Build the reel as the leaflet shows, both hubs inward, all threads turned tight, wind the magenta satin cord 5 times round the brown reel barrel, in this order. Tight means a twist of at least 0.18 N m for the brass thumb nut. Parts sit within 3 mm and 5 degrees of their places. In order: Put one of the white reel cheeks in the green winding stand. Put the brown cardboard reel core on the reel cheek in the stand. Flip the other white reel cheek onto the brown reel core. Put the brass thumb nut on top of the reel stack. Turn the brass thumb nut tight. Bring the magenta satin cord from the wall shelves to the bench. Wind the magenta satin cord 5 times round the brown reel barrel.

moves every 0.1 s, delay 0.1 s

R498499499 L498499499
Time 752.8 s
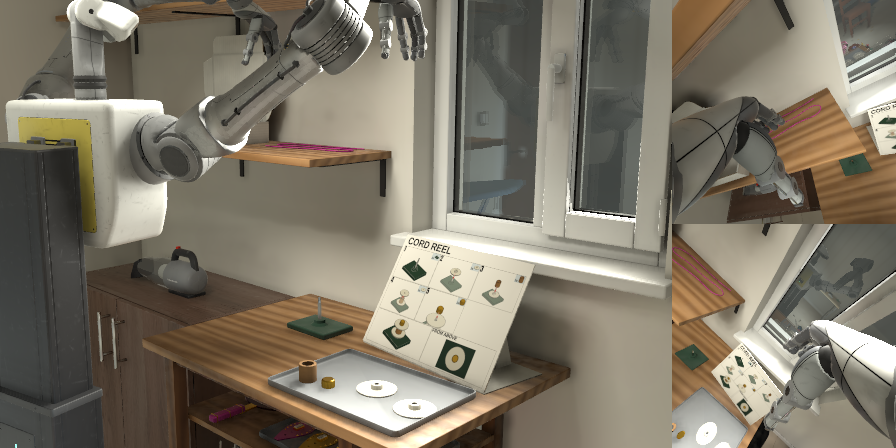C511 R532488666500600500554500584104t509490633i525612635m507613635r489613631e497483571 L454490743499600501446500416104t509510633i525388635m506387635r489387631e354455744

Ri499500500m500498500
Ri497500500m499479498r500489501
Ri494500500m498453484r499455493
Ri493500499m500443458r499438468
Rm501461455r500449443
Rm502485469r500478451
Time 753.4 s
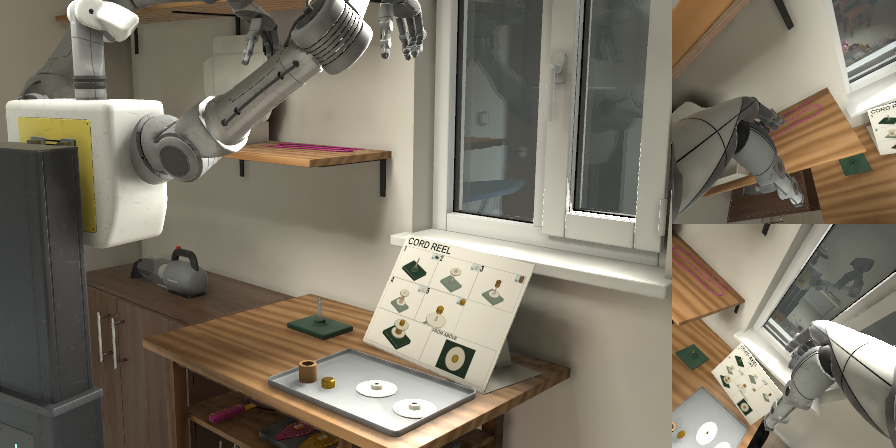C511 R532488665500600500554500584077t509490633i518612634m505554604r488554609e497483571 L454490743499600501446500416104t509510633i525388635m506387635r489387631e354455744

Rr501496479
Rm500499493r501500494
Rr501501497
Rm500500497
hold
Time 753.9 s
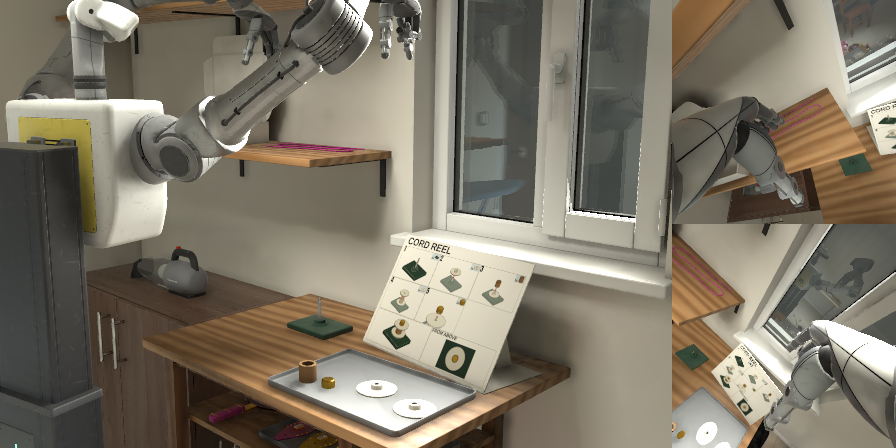C511 R532488665500600500554500584073t509490633i517612634m506547581r489543572e497483571 L454490743499600501446500416104t509510633i525388635m506387635r489387631e354455744

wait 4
L498499501501501499500
L500498504502502499500
L501496508504504498500
L503494511507506497500
L505493514509508496500
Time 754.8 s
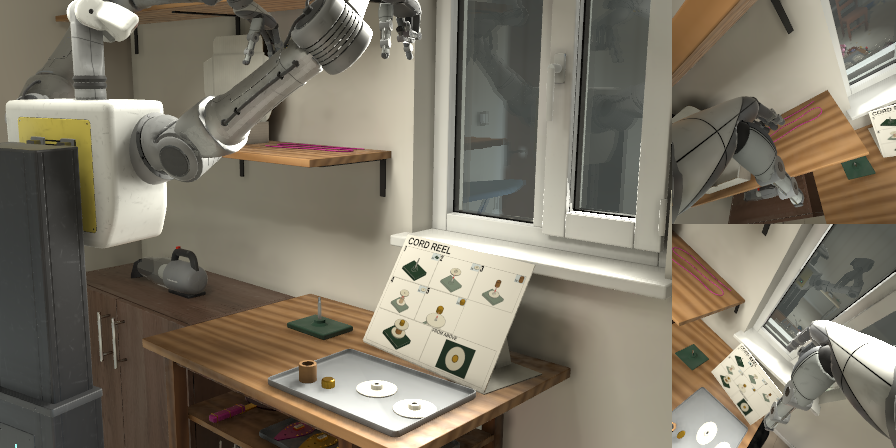C511 R532488665500600500554500584074t509490633i517612634m507547580r489544571e497483571 L455489745501600504443504418104t509510633i525388635m506387635r489387631e353456745

L506491517512511495500
L507489520515513495500e494505507
L508487521518514496500e493505507
R497499499 L508484521521516496500e492507509
L508483519524518496500e490509511
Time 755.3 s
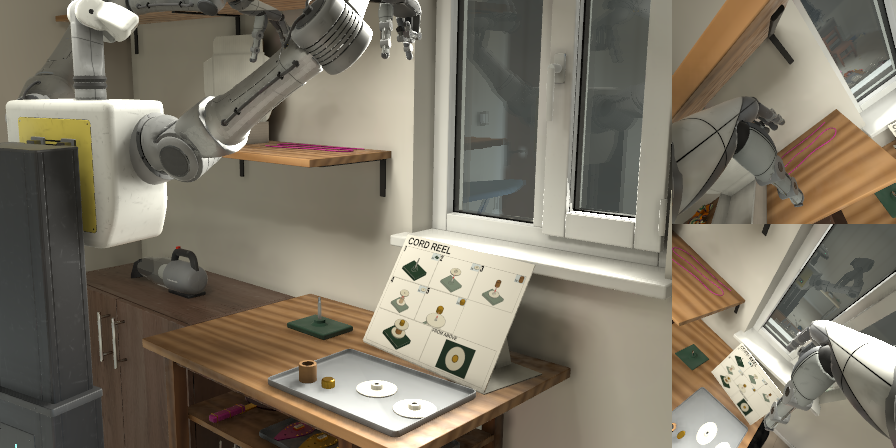C511 R532488666500600500554500584074t509490633i517612634m507547580r489544571e497483571 L460484756511596527428526435104t509510633i525388635m506387635r489387631e350458749

L507482518527519497500
L505481516531521499500
L504482512535522501500
L503477505539523502500
L501474493542523504500e485507508
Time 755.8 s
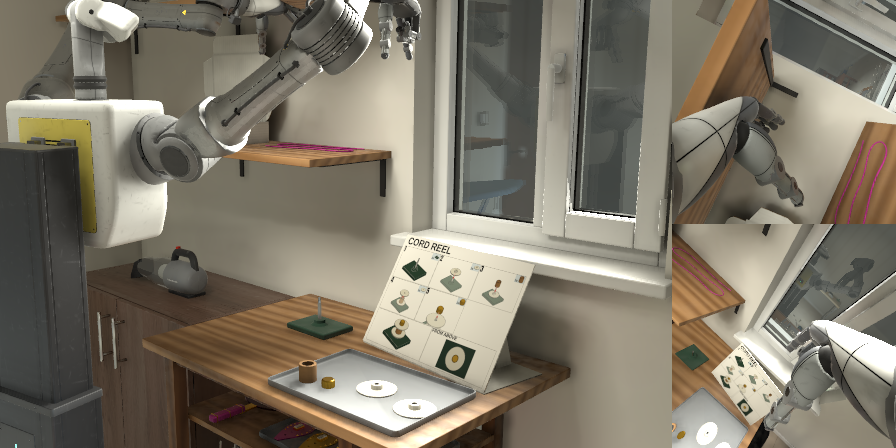C511 R531488667500600500554500584074t509490633i517612634m507547580r489544571e497483571 L466475770532565569413549494104t509510633i525388635m506387635r489387631e341466757

L498475480546522507500e484504506
L495481469549522508500e483506506
L491493466550522510500
L489512472551522512500
L488527477553522512500
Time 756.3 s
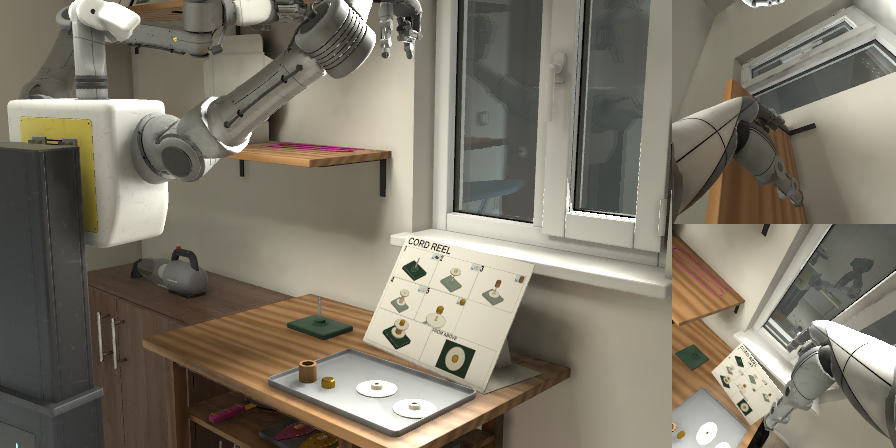C511 R531488663500600501554500584074t509490633i517612634m507547580r489544571e498483570 L466466758561500579421508561104t509510633i525388635m506387635r489387631e330471762

L485540477554522512500e481515509
L481550471556523513500
L475558465557523513500
L469566463556524513500
L464574467556525514500
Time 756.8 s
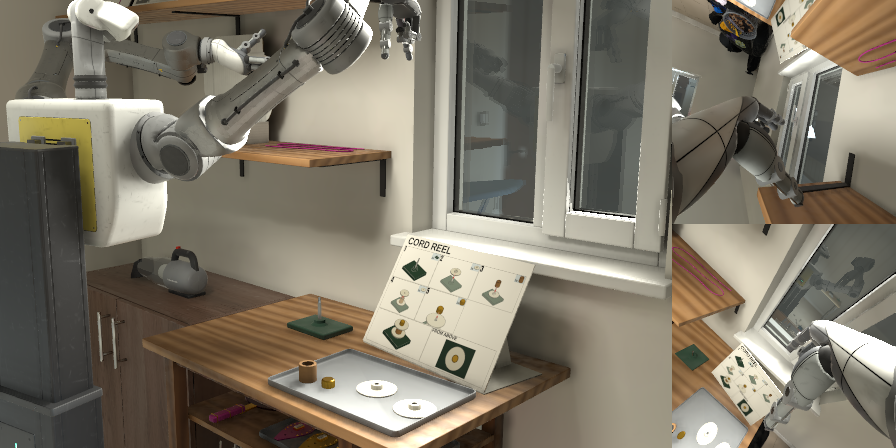C511 R532488666500600500554500584074t509490633i517612634m507547580r489544571e498483571 L458490740590460521456426551104t509510633i525388635m506387635r489387631e318479766

L458582476555525515500
L453585487553526515500e480516503
L449587495551526516500e480519504
L447585504549526516500e482515502
L445580509546526517500e483512501
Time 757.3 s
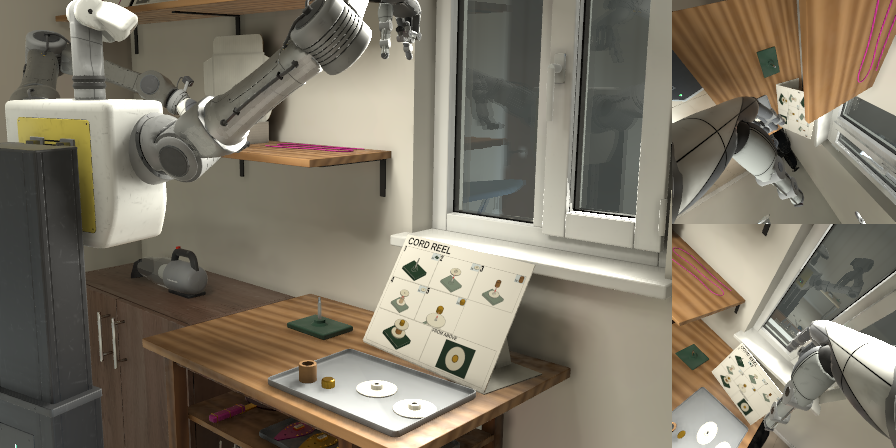C511 R531488666500600500554500584074t509490633i517612634m507547580r489544571e497483571 L434536728588501452485405471104t509510633i525388635m506387635r489387631e306487766

L443575514544525518500e483511500
L443568520541523518500e484510499
L444560526538523518500e485509498
L446552530535521518500e487508498
L450543531533519518500e488507499
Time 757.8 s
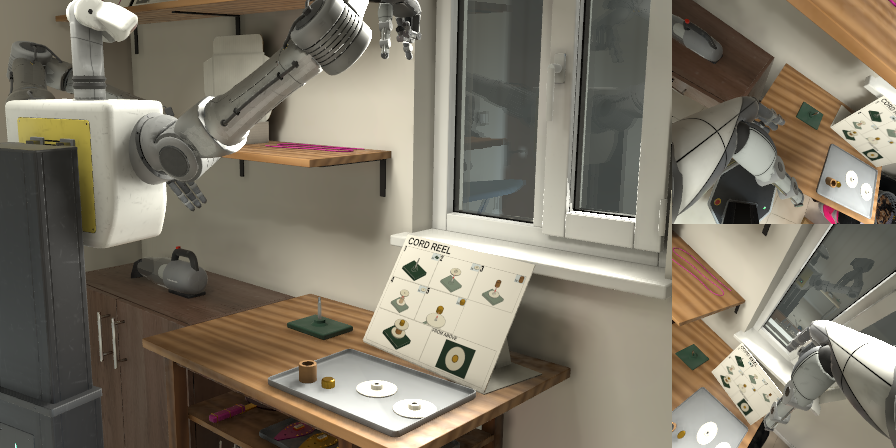C511 R531488665500600500554500584074t509490633i517612634m507547580r489544571e497483571 L403576738552566446481447417104t509510633i525388635m506387635r489387631e295493765

L454535531530517517500
L459527529526515516500
L463521528524512515500
L468516525521511513500
L473511521517509512500
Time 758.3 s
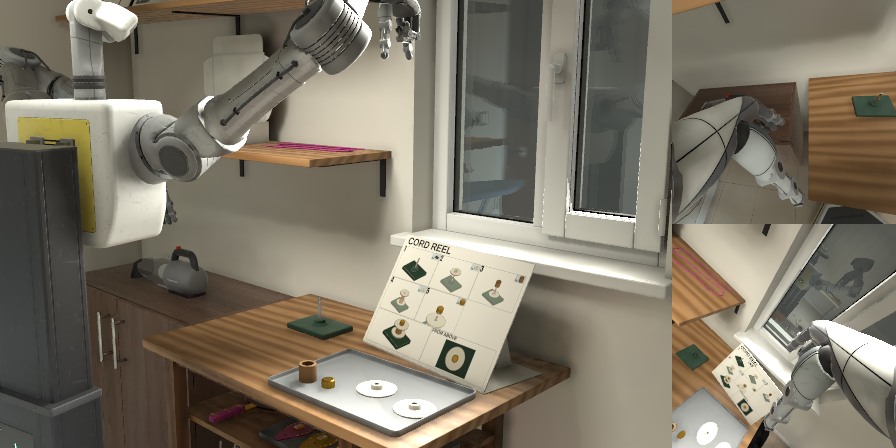C511 R531488666500600500554500584074t509490633i517612634m507547580r489544571e497483571 L381592755519595475466482408104t509510633i525388635m506387635r489387631e290495763

L477507518514507510500e495505499
L482505514512505508500e496505500
L487503510508503506500
L492501506505502504500
L496500502
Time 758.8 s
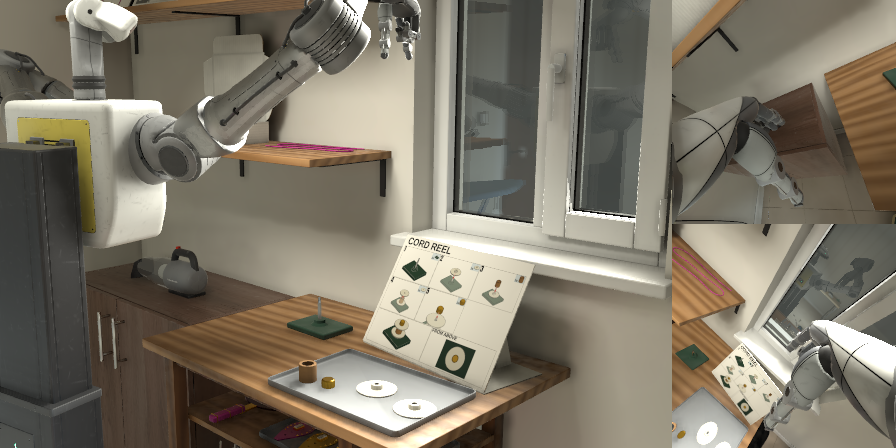C511 R531488666500600500554500584074t509490633i517612634m507547580r489544571e497483571 L369596765502600497456498410104t509510633i525388635m506387635r489387631e287497762

hold
L499500499
hold
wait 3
L498499499
hold
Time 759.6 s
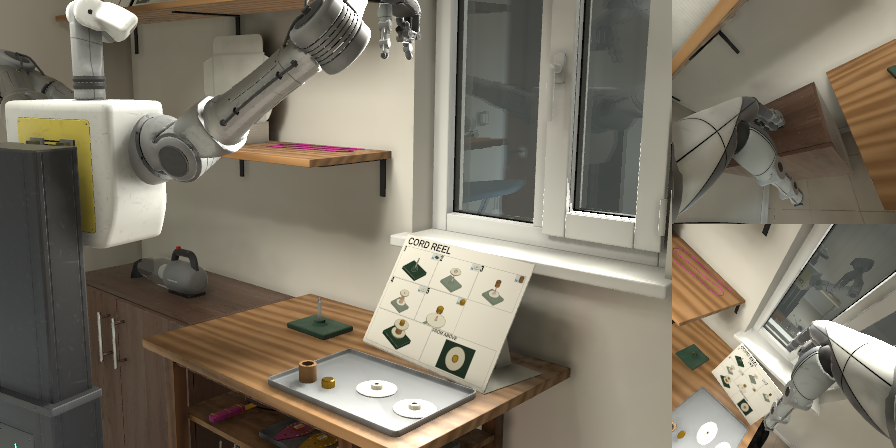C511 R531488666500600500554500584074t509490633i517612634m507547580r489544571e497483571 L368597766500600500455500410104t509510633i525388635m506387635r489387631e287497762

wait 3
L499499499
hold
R498503499t501505501i500492502
R497513500500501500500t501508501i499488502 L499501500
R497525501500502500500t502510500i500487501 L500502501
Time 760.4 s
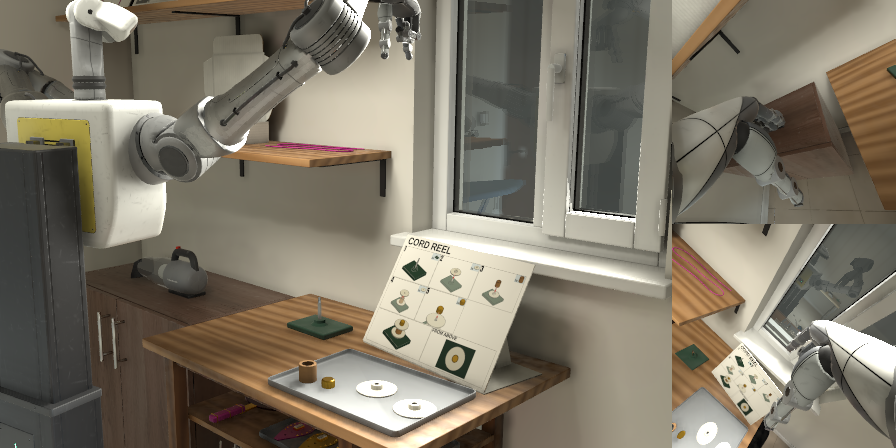C511 R531489666500600500554500584071t509491633i517610634m507547580r489544571e498483571 L368596766500600500455500410104t509510633i525388635m506387635r489387631e286497762

R496538503500503500500t502510500i500489499 L502503502
R496547504500503500500t502510499i500490495e544574522 L503503503
R496553505499504500500t502510496i500490492 L503504504
R494553503499504500500t502510492i500491490 L502504503
R491551503499504500500t502509490i500491493 L500505503
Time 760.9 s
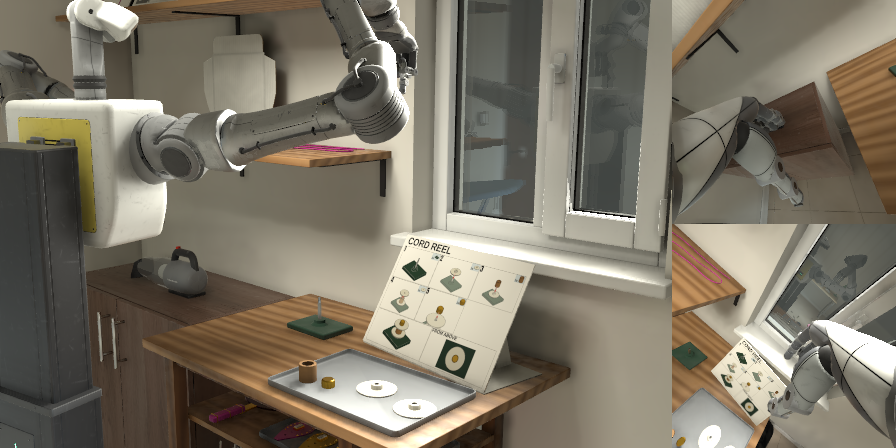C511 R530513668500600500560500580040t512511631i516587629m507547580r489544571e516520578 L370599768500600499455499410104t509510633i525388635m506387635r489387631e289498763

R491551503499504500500t502509493i500491497 L500505504
R492552504500504500500t502510496i500496499 L501506505501500500500
R494553505500504500500i500497500 L503507506
R495553505499504500500t499501502i501494498m500500499r500500499 L505508506
R495553505499504500500t498493503i500499500m500500499r500499500 L504508506
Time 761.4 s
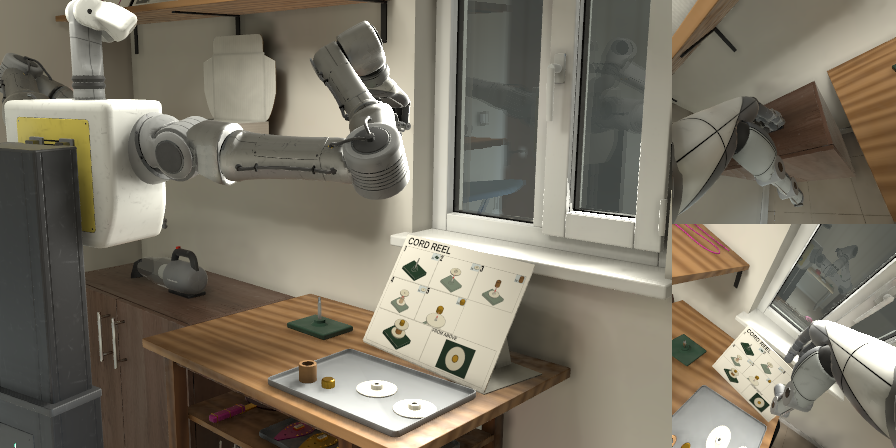C511 R527538671500600500565499576022t515524622i517578624m507547580r489544571e517537577 L371602770500600500455500411104t509510633i525388635m506387635r489387631e291499765

R494552504500504500500t499496499m500500501 L504508506
R493552504500504500500t501501498i500502501m500500501r500500501 L504508507
R493551504500504500500e493532499 L503508507
R494551505500504500500t501505500 L503508507
R494552505500504500500t501508498i501492497m500500499r500500499 L504508507
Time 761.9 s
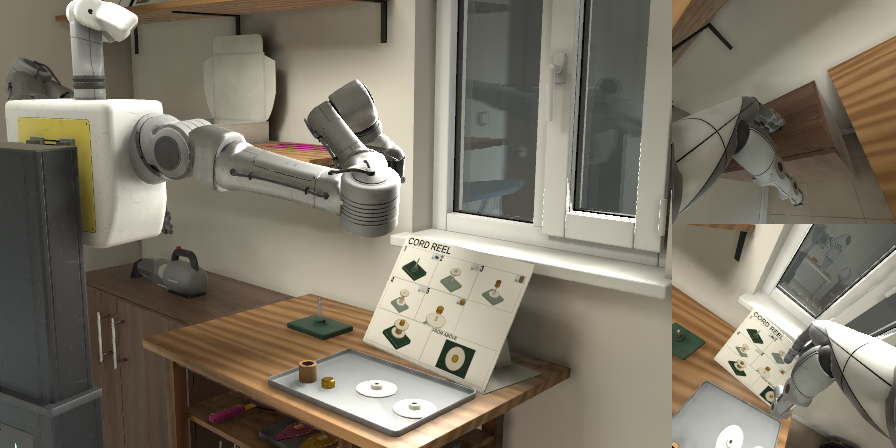C511 R524570674500600500571500570024t515522622i517576624m507547581r489544572e512557574 L374607774500600500455500410104t509510633i525388635m506387635r489387631e296503769

R494552505501504500500t500501500i500500499r500500499 L504507506
R494552504501504499500t500499500i499502500 L503506505
R494552504500504499500t500498501m500500501 L502505504
R493552504500504500500i500501501r500500501 L502505504
R494552504500504500500 L502505504
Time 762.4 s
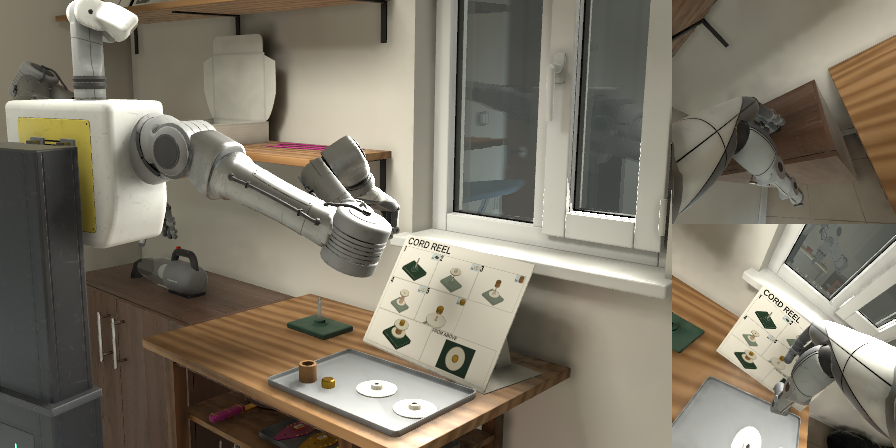C511 R521599677500600500576500565021t515525622i517576623m507547580r489544571e505574574 L376611778500600500455500411104t509510633i525388635m506387635r489387631e299505770

R494552505500504499500 L502504503
R494551505501504499500 L501503502
R495548504501503500500 L501503502
R495542503500503500500 L500502502
R496531502 L500501501
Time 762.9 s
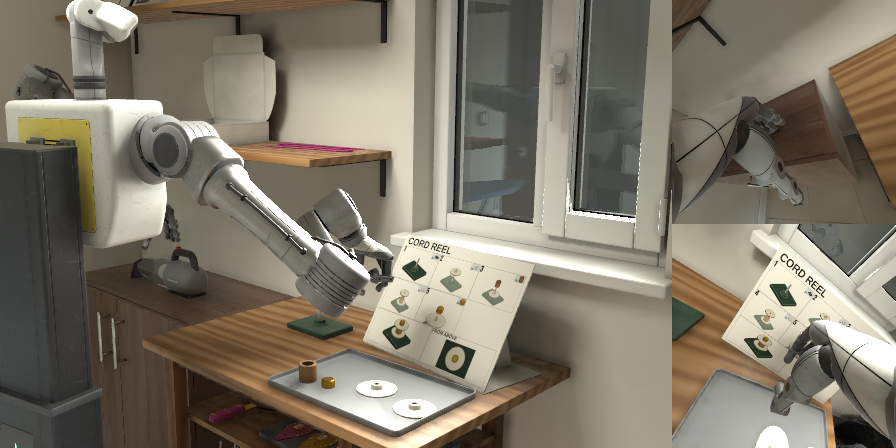C511 R519626680500600500581501559021t515525622i517576624m507547581r489544572e495591576 L377613780500600500455500411104t509510633i525388635m506387635r489387631e300507771

R497520501501502500500 L500501500
R499508500
hold
R500499499500500499500
R499499499
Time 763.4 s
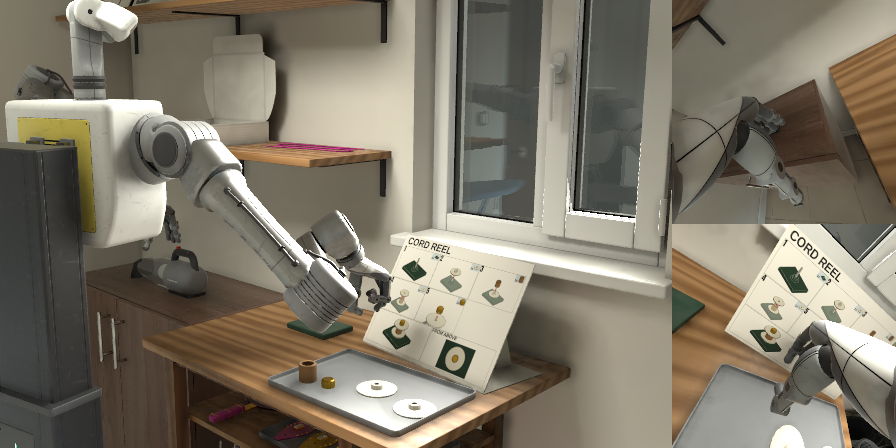C511 R518634680500600500582500557021t515525622i517576624m507547581r489544572e492594577 L378614780500600500455500411104t509510633i525388635m506387635r489387631e301507772

hold
B499500497
B497500485
B493501467
R500499498 B490502452
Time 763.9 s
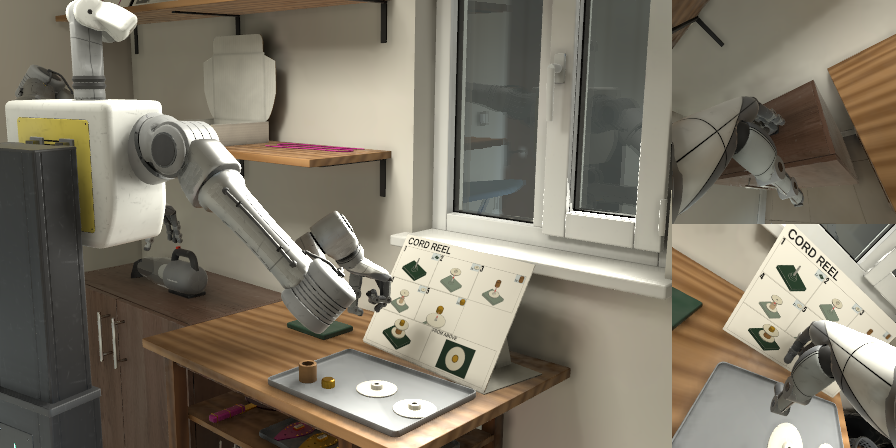C511 R519634675500600500584500555021t515525622i517576624m507547581r489544572e488594570 L382614779500600500453500412104t509510633i525388635m506387635r489387631e307507773

B488501447
B489501450
B492501462
L499500502500500499500 B496501480
L499501503
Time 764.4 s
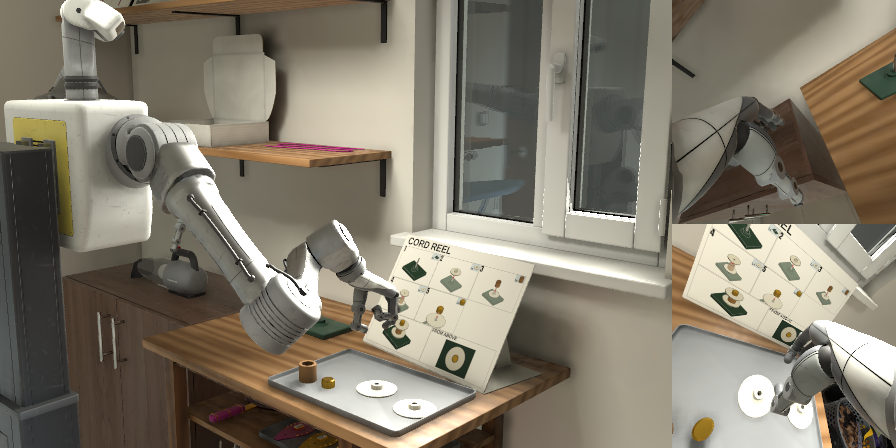C511 R520634646500600500591500541021t515525622i517576624m507547581r489544572e475594550 L401613771500600500439500421104t509510633i525388635m506387635r489387631e324507778

hold
hold
hold
hold
hold
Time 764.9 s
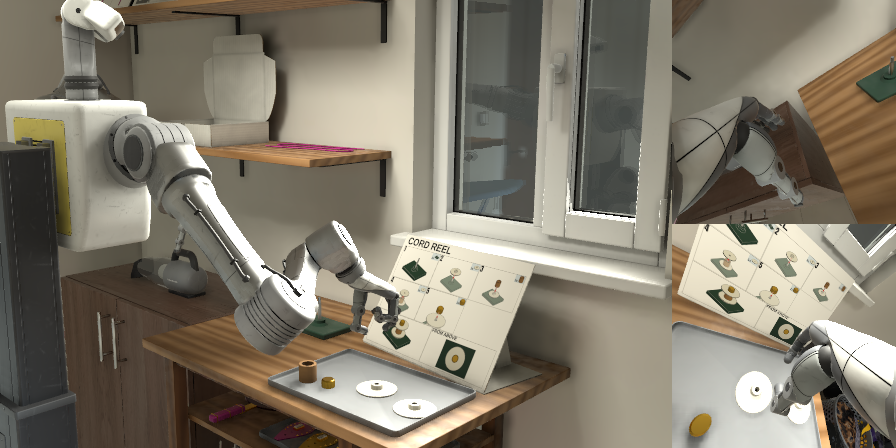C511 R520634645500600500592500540021t515525622i517576624m507547581r489544572e474594549 L403614771500600500438500421104t509510633i525388635m506387635r489387631e325507778

hold
hold
R500507499501498500500
R501516497502495500500
R502526494502492501500
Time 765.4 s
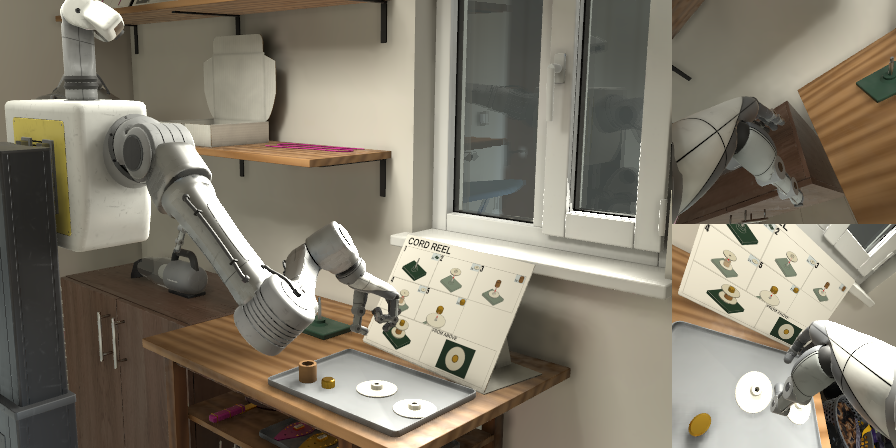C511 R521636645500600501591500542021t515525622i517576624m507547581r489544572e473594548 L403614771500600500438500421104t509510633i525388635m506387635r489387631e325507778

R504532494503490501500
R504535494504490501500
R503533494504490500500
R502526495503492500500
R501518497502495500500
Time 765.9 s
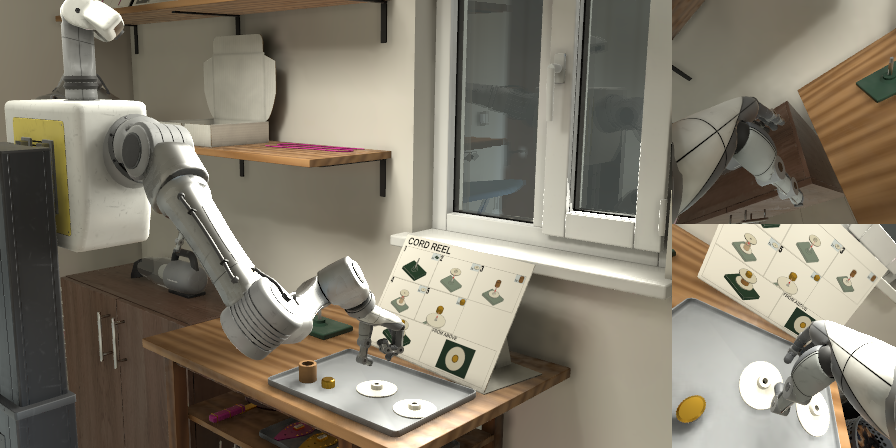C511 R523652643498600505583499556021t515525622i517576624m507547581r489544572e469594544 L403614771501600500438500421104t509510633i525388635m506387635r489387631e325507778

R500508498
R500502499501499500500
hold
hold
hold
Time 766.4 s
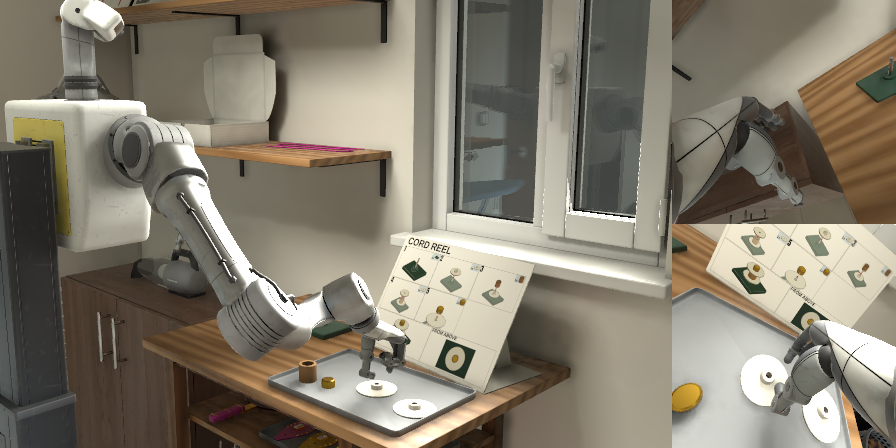C511 R523657642497600507580498560021t515525622i517576624m507547581r489544572e468594543 L403614771500600500438500421104t509510633i525388635m506387635r489387631e325507778

hold
R498498500
R498498499
hold
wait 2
R496507504
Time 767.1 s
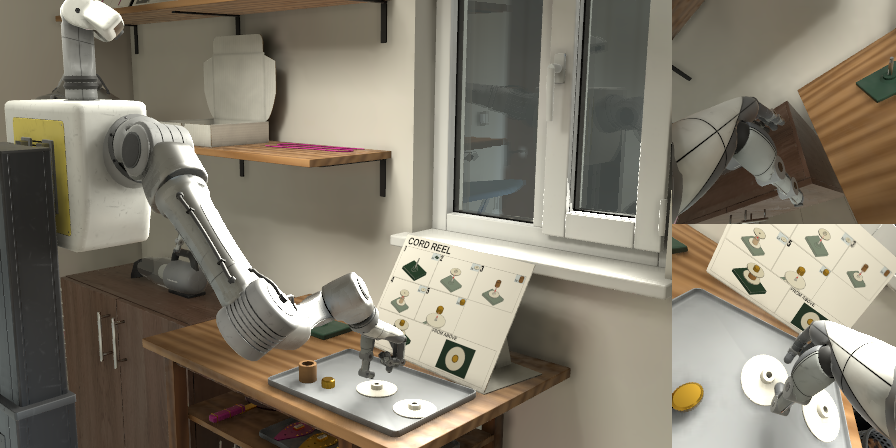C511 R523657642497600507580498560021t515525622i517576624m507547581r489544572e468594543 L403614771500600500438500421104t509510633i525388635m506387635r489387631e325507778

R494515507
R495517506
R497515503e498507507
R498510501
R499506499 L499499499
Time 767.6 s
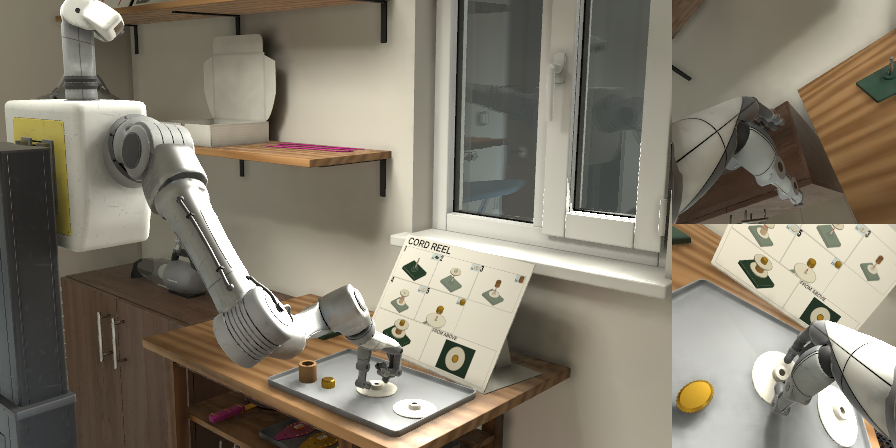C511 R521664644497600507580498560021t515525622i517576624m507547581r489544572e466598546 L403614771501600500438500421104t509510633i525388635m506387635r489387631e325507778

R499503499
hold
hold
Rt500502500i500498500
Rt501505500i500495500
hold
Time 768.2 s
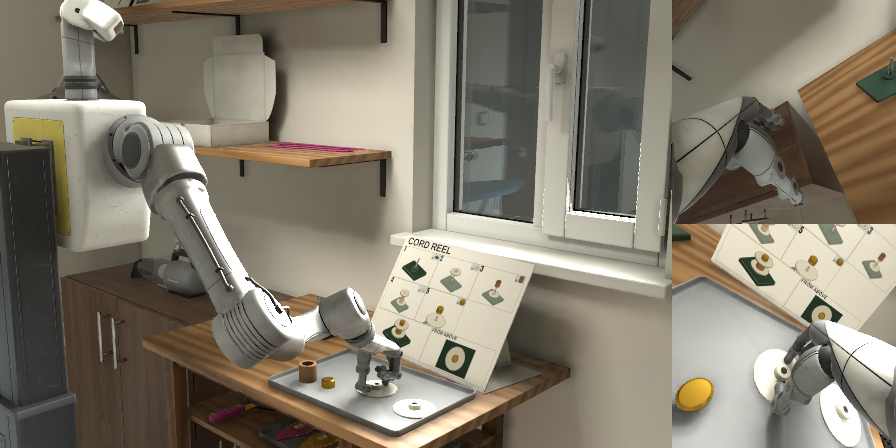C511 R521665644497600507580498560018t516527622i517574624m507547581r489544572e466599546 L402614771501600500438500421104t509510633i525388635m506387635r489387631e325507778

Rt501505500i501495500
Rt501505500i501495500
Rt501505500i501495500
Rt500501500i500499500m500500499r500500499
Rt500503499i500497499m500500497r500500497
Ri500497498m500500496
Rt500505499i500495499r500500497
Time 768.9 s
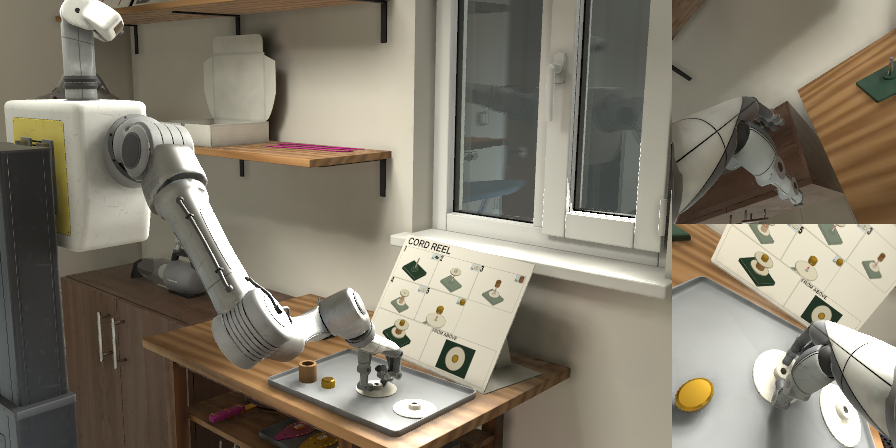C511 R521665644498600507580498560011t517531622i518570624m507547578r489544570e466599546 L403614771501600500438500421104t509510633i525388635m506387635r489387631e325507778

Rm500500497r500500497
R499500500t500504499m500500497r500500497
hold
R499499499t500504499m500500497r500501498
R499496499
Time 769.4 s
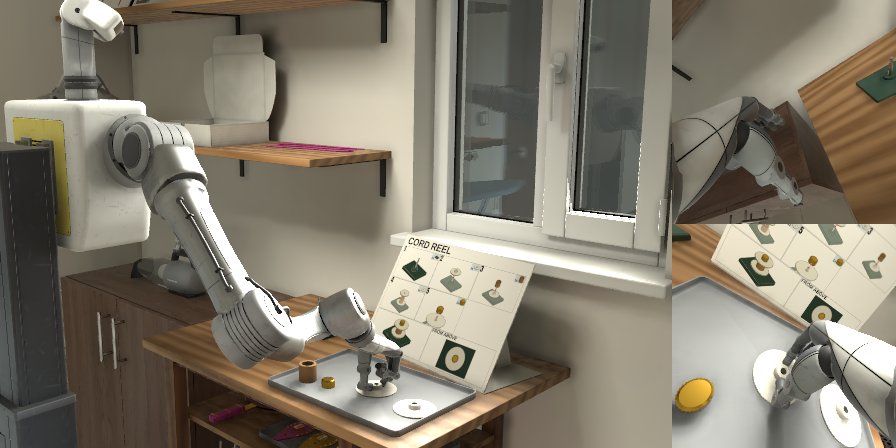C511 R521665645498600507580498560010t517532622i518569624m507547574r489544566e466599546 L402614771501600500438500421104t509510633i525388635m506387635r489387631e325507778

R499492500t500504499i501497499
R499486500t500503499
R499480500t500503499m500500501
R498471505t500503499
R495465514500499500500r500500501
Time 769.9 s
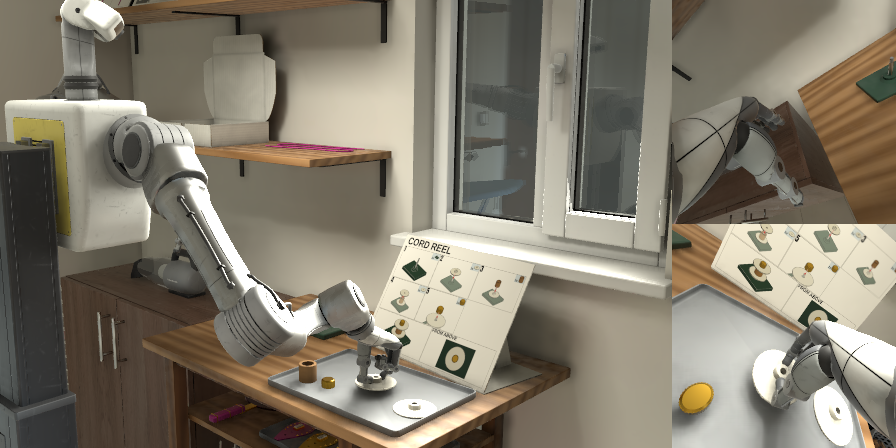C511 R521658645497600507580498560011t517532622i518570624m507547572r489545564e468596545 L403614771500600500438500421104t509510633i525388635m506387635r489387631e325507778

R491472530500497500500
R486484543500495500500
R485490550500495500500
R484492551500495500500e516514542
R483492550500495500500
